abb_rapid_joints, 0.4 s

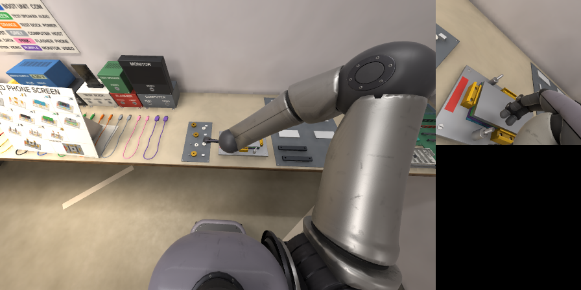R joints 132 10 34 124 69 55 -43, 448 -52 74, 1 0 -100, 91 -40 0, 36, tips 12 15 105, 20 64 106, 6 63 105, -8 34 55. Torso joints 763. Base. Head 2 58. Camera 120 2 598, 53 2 -85, 4 -100 0
MoveAbsJ [132.4,10.3,34.5,124.0,68.9,54.6,-43.3], vmax, fine, tool0;
g_MoveTo 35.5;
Set_thumb [12.4,15.3,104.7];
Set_index [19.5,63.7,105.6];
Set_middle [5.7,63.2,105.4];
Set_ring [-8.1,33.9,55.4];
Set_torso [763.2];
Set_base [0.0,0.0,0.0];
Set_head [2.4,57.9];

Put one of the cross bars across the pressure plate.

MoveAbsJ [142.4,30.2,12.5,133.3,43.2,40.8,-52.8], vmax, fine, tool0;
Set_thumb [12.2,15.4,104.8];
Set_index [19.5,63.6,105.6];
Set_middle [5.7,63.1,105.5];
Set_ring [-8.1,34.1,55.1];
Set_base [0.1,-0.1,0.0];
